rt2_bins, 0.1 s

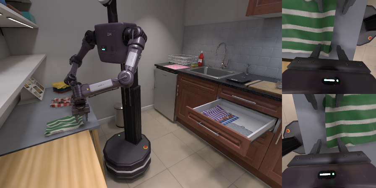R 362 -148 813, 19 20 -96, 87 -48 7, 52. L 419 -49 812, -4 -22 -98, -87 48 -7, 52. Base. Camera 881 761 1356, -77 -50 -39, -54 84 -2

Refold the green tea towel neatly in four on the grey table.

0 129 127 135 128 126 130 134 128 128 135 126 127 129 134 128 128 128
